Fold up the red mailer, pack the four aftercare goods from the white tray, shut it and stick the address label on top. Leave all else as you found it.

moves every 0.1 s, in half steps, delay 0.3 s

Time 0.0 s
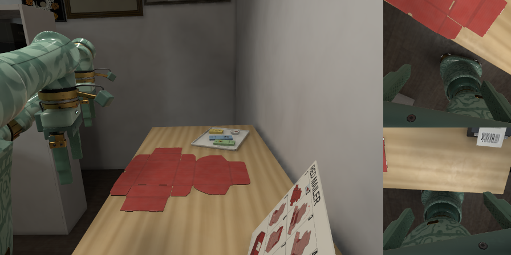C517 R434556372499600500526500403110e438516301 L411554461499600500526500403110e370526513

hold
R498494500 L498494500
R498484500e496486500 L498484500e494482498
R496472498e490474498 L496472498e488468496
R494462498500500498500e486464498 L494462498500500498500e486458494
R496454498e484456499 L496454498e484452491
R498448500e482450499 L498448500e486446490
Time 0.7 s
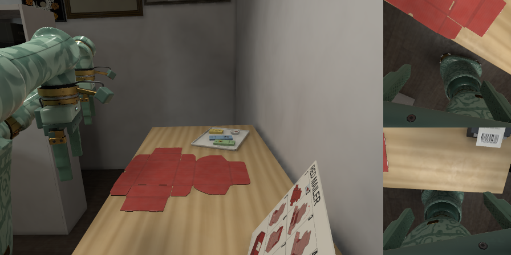C517 R434552372499600500525500403110e437512301 L411551461499600500526500403110e369522512

R498450500e484452499 L498450500e488448492
R498456500e484454499 L500456500e488450492
R500460500e486458500 L500460500e488454492
R500464500e488462500 L498462500e490458494
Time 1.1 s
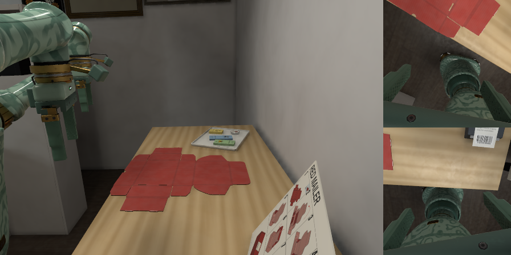C517 R433541372500600500526500403110e433502301 L410540460500600500526500403110e366511511

R500462498e488460498 L498462500e492458494
R500458498e486456498 L500460500e490454494
R498458500e486456500 L500456498e490452492
R500460500e488460502 L500460498e492456492
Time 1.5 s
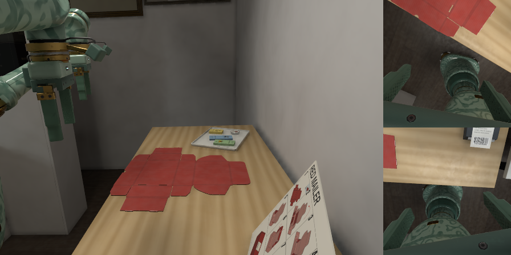C517 R433533372500600500526500403110e430493301 L410531461500600500526500403110e363501509

R502466500e490464500 L500466500e492462494
R500468500e492466500 L500468500e494464496
R500462500e490462500 L500462500e494458494
R500460500e490458502 L500460500e492456494
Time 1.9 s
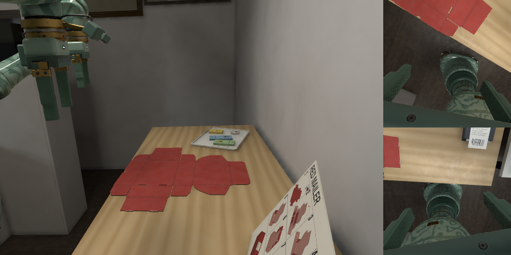C517 R434524372500600500526500403110e427484301 L410523460500600500526500403110e361491507

R500464500e490460502 L500462500e492456494
R500470500500500500500e492464500 L500470500e494460496
R502480500e496470500 L502480500500500500500e496468498
hold
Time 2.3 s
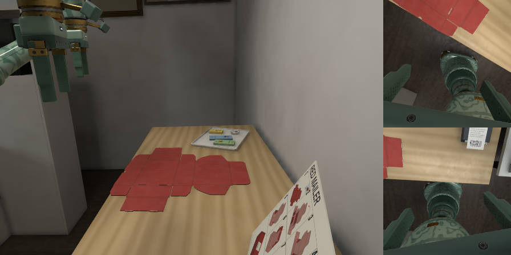C517 R434516372500600500526500403110e425475301 L410514461500600500526500403110e360481506

R500498500
hold
hold
R498496500500500500500 L498496500
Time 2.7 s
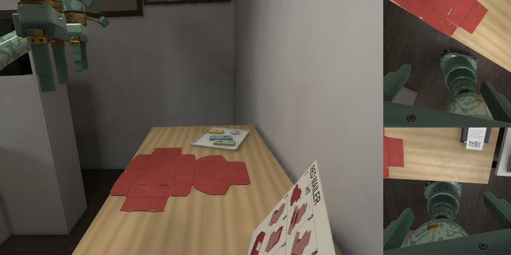C517 R434514372500600500526500403110e425471301 L411512461499600500526500403110e359478506

hold
B501503499
B502509497
B504516494
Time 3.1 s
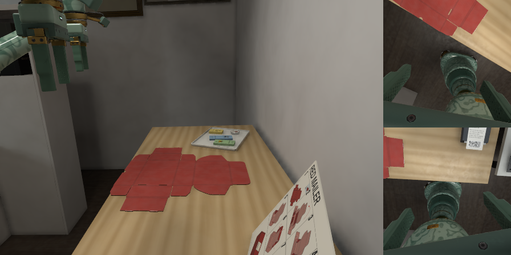C517 R434513372499600500526500403110e425471302 L411512461500600500526500403110e359478506

B506523492
B507530489
B509536487
B511541485
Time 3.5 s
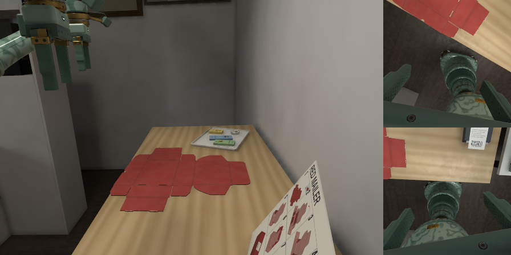C517 R434513377500600500524500403110e423471307 L412512466500600500524500403110e361477512

B512546483
B514552482
B515556481
B515559479
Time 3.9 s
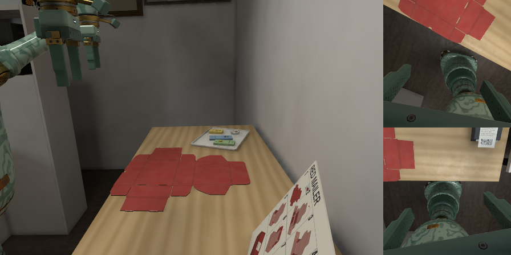C517 R434513391499600500519500402110e420471321 L416512481500600500520500402110e367477530

B516561478
B517563477
B517565477
R500500502 B517564477
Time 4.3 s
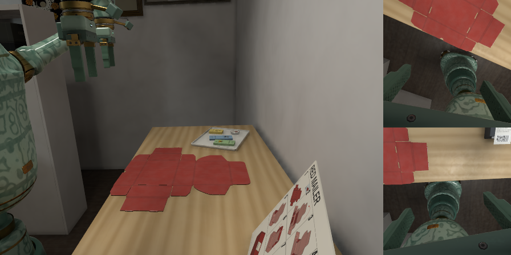C517 R435513412500600500513500401110e417471343 L423512503500600500513500401110e378477554

B517564477
B517563477
B516560478
B515558480
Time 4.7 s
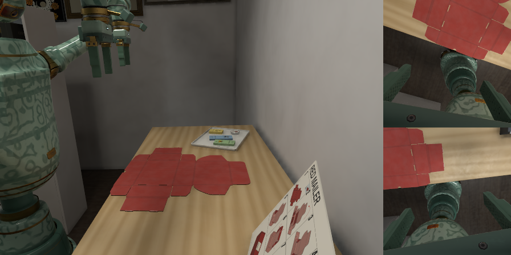C517 R438513434500600500506500400110e414471367 L432512525500600500506500400110e391477580

B514555481
B513550482
B512545484
B510540486
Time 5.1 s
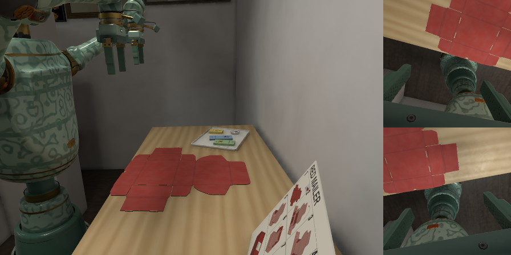C517 R442513454499600500500500400110e414471388 L442512546500600500500500400110e404477603

B509534488
B507528490
B505521492
B504514495
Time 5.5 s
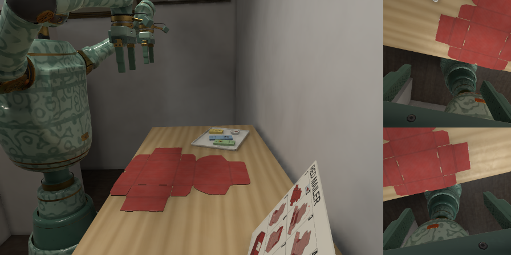C517 R445513468499600500495500400110e415471403 L450512559500600500495500400110e414478618

B502507497
hold
hold
hold
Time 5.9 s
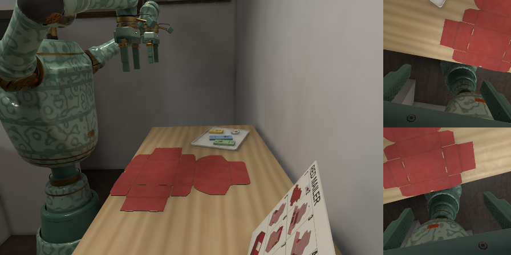C517 R447513473499600500493500400110e415471409 L453512564500600500494500400110e418478623

hold
hold
hold
hold
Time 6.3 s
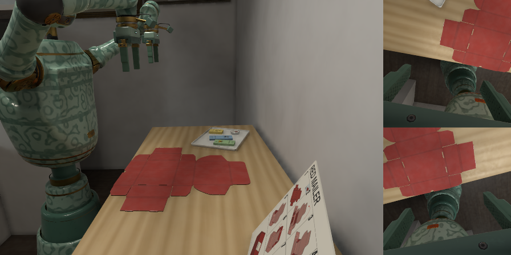C517 R447513473500600500493500400110e415471409 L453512564500600500494500400110e418477623

hold
L498500498498500500500
L498502492496498502500
L496504488494496502500e500500500
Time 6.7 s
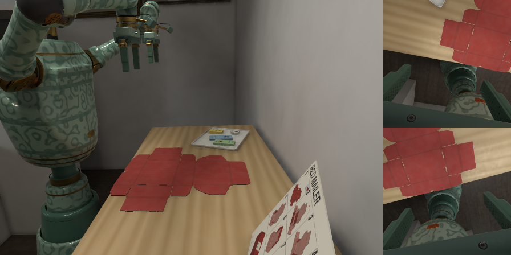C517 R447513472500600500493500400110e415471408 L453512564500600500494500400110e418477623

L495506482490496502500e498500502
L491508476488494504500e498500502
L489508470484492505500e500504502
L487508464480490507500e500506504
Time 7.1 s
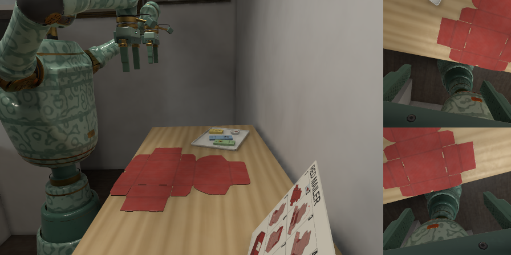C517 R447513472499600500493500400110e415471408 L452513561499600495496495400110e418478623

L485506455476486509500e498504504
L482504449472482513500e498506504
L478500443469480517500e500510506
L476494437465476521500e500510506
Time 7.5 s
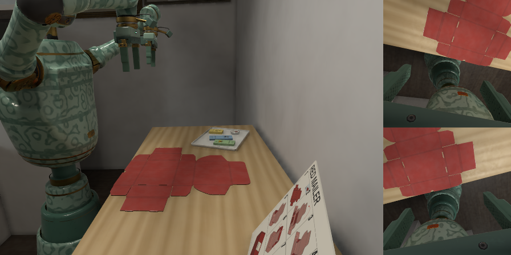C517 R447513472499600500493500400110e415471408 L450515553494598480505481402110e418478624

L474488431463470527500e500510506
L474480427461466533500e498508506
L474470425459462541500e498510508
L478458425456456549500e496510510
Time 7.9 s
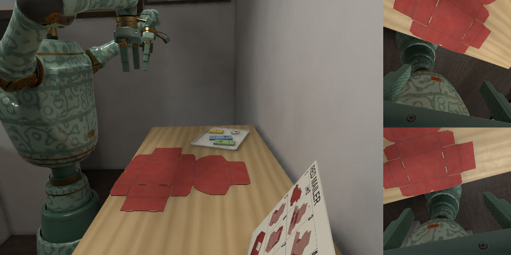C517 R447513472500600500493500400110e415471408 L445514539486588455528460413110e418480625

L486448428454450557500e496512510
L498440434456448565500e498512508
L512434440456444573500e496512510
L528434451457442581500e496512510
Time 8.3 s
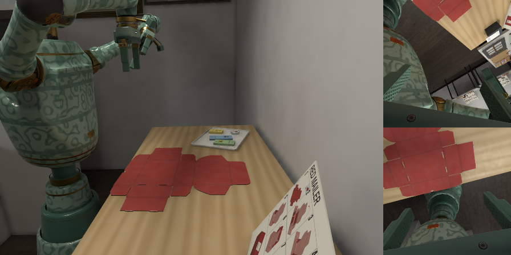C517 R447513472499600500493500400110e415471409 L441506522479562425568454443110e418482626

L545436465457440589500e496514510
L563444478459438595500e498516510
L578460493459438601500e498516510
L584480505460440607500e500514506
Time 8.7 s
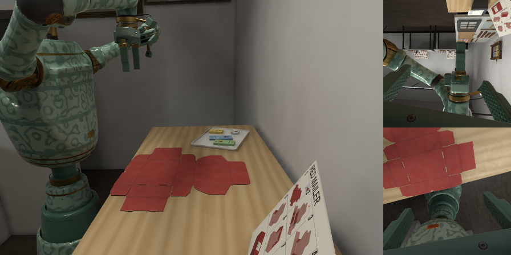C517 R447513472499600500493500400110e415471409 L447491511491524403599497490110e417483627

L582500511460446617500
L574518514460450621500
L567538520460450619500
L559558526462450617500e512522496
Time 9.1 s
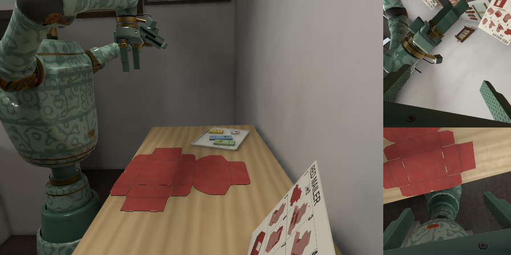C517 R447513472500600500493500400110e415471408 L464487511526502404565574519110e418486628

L549578532464450613500e508514498
L535592535466446611500e508514500
L519602539470444607500e510516496
L503608542475444603500e508516498
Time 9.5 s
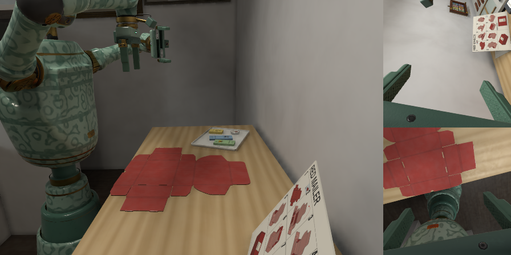C517 R447513472499600500493500400110e415471408 L478499516555514418476597500110e420490628

L485610544481444595500e508514496
L471608545485442590500e508512496
L456602547491442582500e508510494
L444596548497442576500e508512496
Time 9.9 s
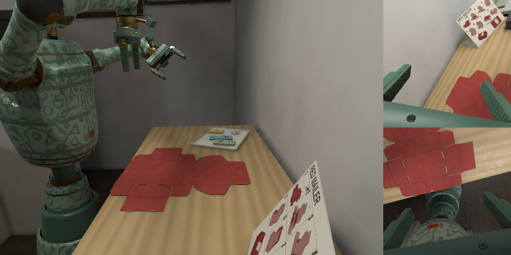C517 R447514472499600500493500400110e415471408 L479522526563547438423550460110e422494628

L436586546502446570500e508512494
L434572546506450562500e508512494
L430562546510452556500e508514496
L431552542512456548500e508508494
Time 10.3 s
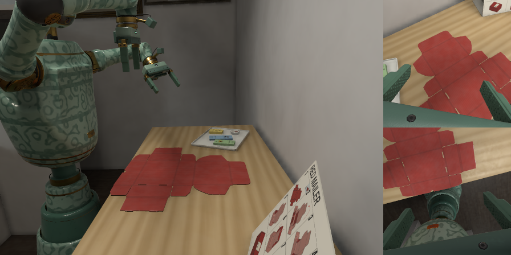C517 R447514472499600500493500400110e415471408 L468543536548578459433503426110e423497627

L435542540515462543500e506506496
L441532538515466537500e504508498
L445524534515470533500e506510494
L451518530515474527500e506508494
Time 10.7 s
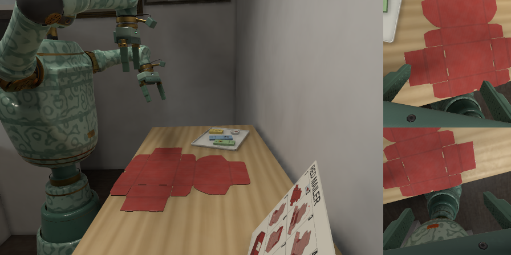C517 R447513472500600500493500400110e415471408 L453555545526594479463489408110e424500627

L457514527515478523500e506508496
L463510523513484516500e504502496
L471506517510488512500e502502498
L480504513508490510500e502506500
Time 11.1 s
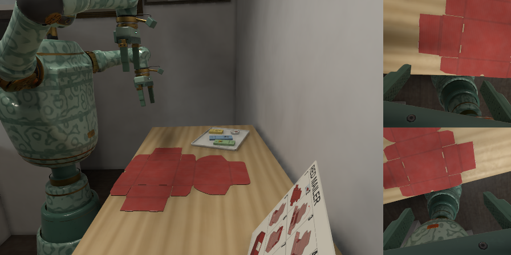C517 R447513472500600500493500400110e415471408 L442560552508599493485494401110e424502626

L484502509506492508500
L492500506
hold
L498500500
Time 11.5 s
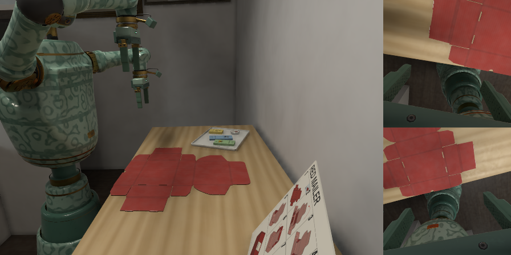C517 R447513472499600500493500400110e415471408 L437561555500600499493499400110e425503626

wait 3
R498500502
R496502506504502502500
R494504514508506502500e500504496
R491506520512508504500e500504496
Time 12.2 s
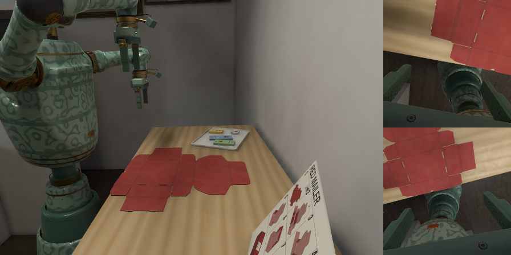C517 R447513472500600500493500400110e415471409 L437561556500600500493500400110e425503626

R487506528518510507500e500506494
R485506536522514509500e500510492
R481504541526518513500e502512492
R478502549529522517500e502516490
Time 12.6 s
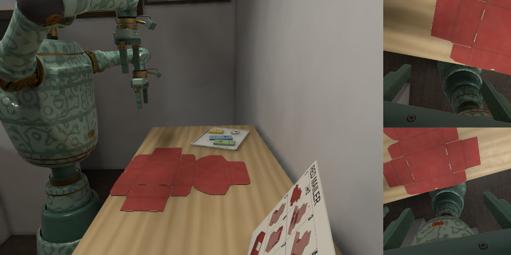C517 R445515476497600507488507401110e415472408 L437561556500600500493500400110e425502626

R474496555533526521500e502516490
R470490563537530527500e502520486
R468480567541536533500e500520486
R470470569543542541500e501524484
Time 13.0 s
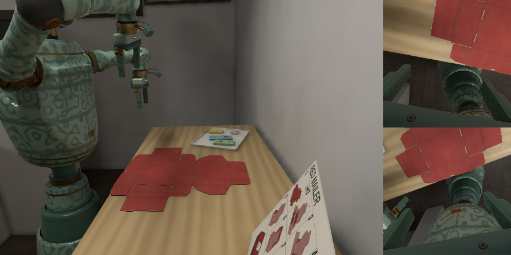C517 R441515486489595528472524407110e416475406 L437561556500600500493500400110e425503626

R472458571544546551500e501524484
R478444569546550562500e501528482
R488432566546556572500e499530480
R500424556543558579500e497528480
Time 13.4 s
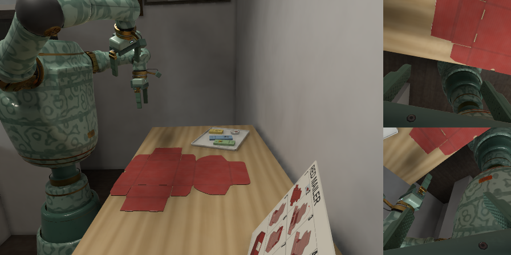C517 R434510501477578559439536429110e416479403 L437561556500600500493500400110e425502626

R519418545543558589500e497530480
R537418531545558600500e497532480
R556424516544558608500
R574438500542556615500
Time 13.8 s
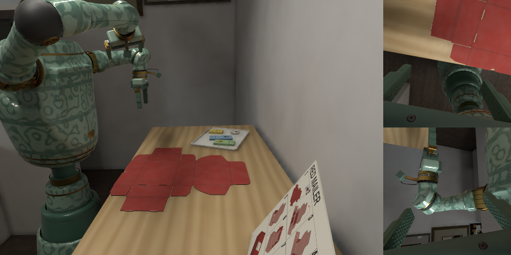C517 R433495515476539589404506472110e416485400 L437561556500600500493500400110e425503626

R589460485542554621500
R599484469542554625500
R604512455542554625500
R598542443542554625500
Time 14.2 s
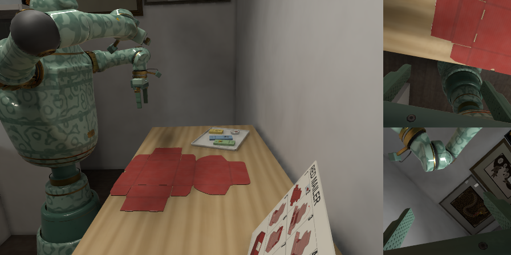C517 R447480517503499600427432502110e415491396 L437561556500600500493500400110e425502626

R586572437540554625500
R570598430536554623500
R548618426534556619500
R522632425530560613500
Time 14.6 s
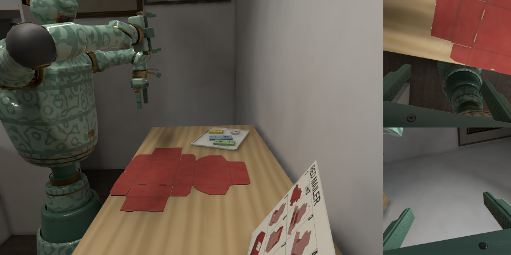C517 R469485507548495588515402486110e413498393 L437561556500600500493500400110e425502626

R496636426523560605500e488518486
R472636425517560601500e490518490
R452630426511558592500e490518492
R436616430505556584500e490516492
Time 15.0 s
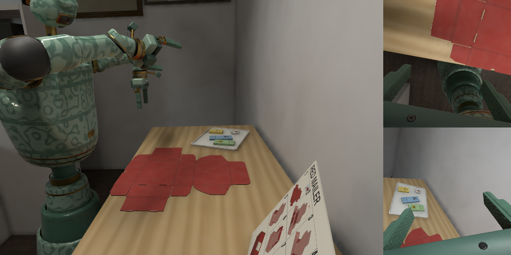C517 R478512491570531564570453446110e410503389 L437561556500600500493500400110e425503626

R422606431499554578500e490516492
R416590435494548570500e492512496
R414574439490544562500e492512496
R418558445486540554500e494510496
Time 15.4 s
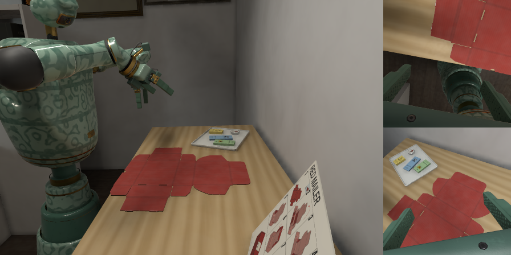C517 R467539476557572540554504416110e407507387 L437561556500600500493500400110e425503626

R422544449484534546500e494508496
R427534454485530540500e492508494
R437524460485524534500e496508498
R445518466485518528500e498506500
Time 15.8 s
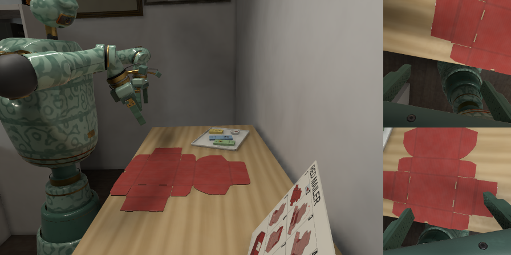C517 R449555463529594520520514403110e405510385 L437561556500600500493500400110e425503626

R453514470487516524500e496506498
R463508477489512518500e498504500
R473504483492508512500e500502502
R482504487494506508500e500502502
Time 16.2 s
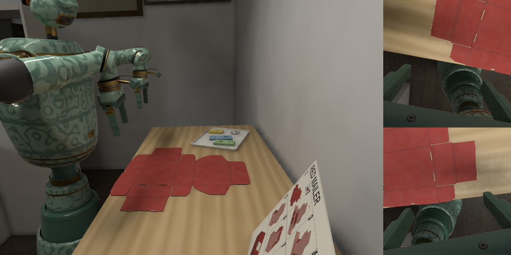C517 R435560454509599506500506400110e403512384 L437561556500600500493500400110e425502626

R492502494496504504500
hold
R498498500
hold
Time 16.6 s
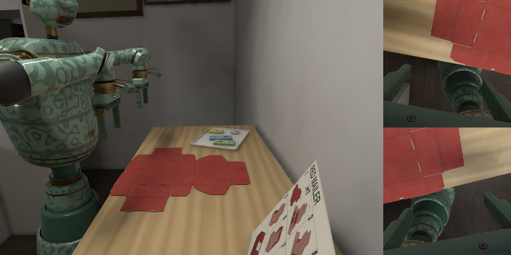C517 R430561451501600501493501400110e403512384 L437561556500600500493500400110e425502626

hold
R500500500500498502460 L500498500500500500460
R500500500500498502460 L500498500502500500460
R498500500500500500460 L498500500502500500460
R498498500500500500460 L498500500500500500460
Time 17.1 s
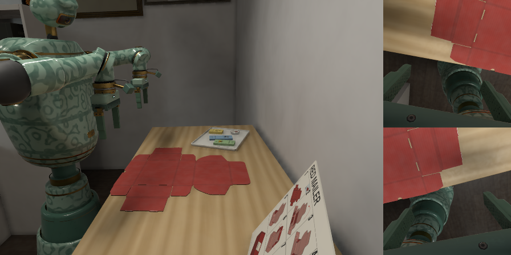C517 R430561451500600500493500400107e403512384 L437561556500600500493500400107e425502626

R498498500500500500460 L498498500500500500460
R500500502500500500463 L500498500500500500470
hold
hold
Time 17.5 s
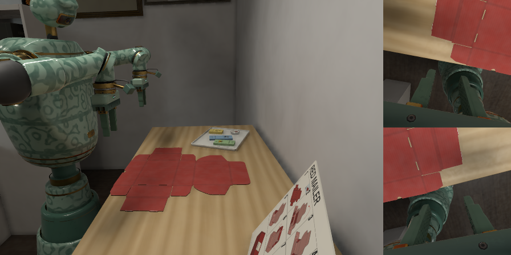C517 R430561451500600500494500400028e403512384 L437561556500600500494500400016e425502626

hold
R522522499 L522524499
R548548498 L548550496
R568568498 L570570492
